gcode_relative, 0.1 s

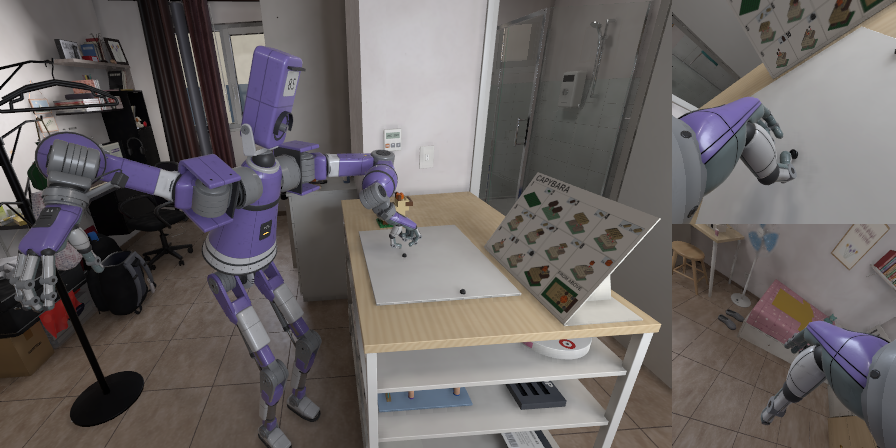R 209 -572 266, 0 -1 -100, 54 -84 1, 96, tips 15 -12 123, 21 106 124, 4 106 125, -13 107 122. L 454 247 41, 0 0 -100, -64 -77 0, 13, tips 17 -27 106, 17 -67 107, 7 -44 74, -10 -40 66. Base. Camera 894 -683 553, -57 73 -38, 80 60 -6

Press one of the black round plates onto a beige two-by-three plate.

T2 G91 G1 X0.0 Y0.0 Z0.0 A0.0 B0.0 C0.0 S13.7
